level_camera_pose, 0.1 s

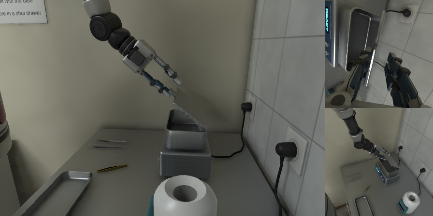R 25 126 646, 74 67 -8, 66 -74 -7, 36. Camera 1269, 0 30 95, 100 1 0
R506531411574567492566426493036

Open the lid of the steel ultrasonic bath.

R515523411573568493568427493036
